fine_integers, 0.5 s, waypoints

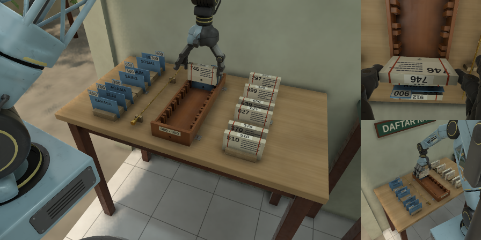R 795 -48 127, 0 1 -100, -14 99 1, 118, tips 0 -75 176, 30 100 175, 0 66 178, -30 98 176. Base. Camera -18 -456 613, 65 41 -64, 52 -85 -2
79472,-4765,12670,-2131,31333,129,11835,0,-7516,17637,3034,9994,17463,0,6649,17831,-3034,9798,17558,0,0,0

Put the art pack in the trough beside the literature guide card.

79530,-4690,10978,-2134,31333,129,10342,0,-6500,17794,3034,9955,17483,0,5130,17882,-3034,9786,17566,9,0,-1
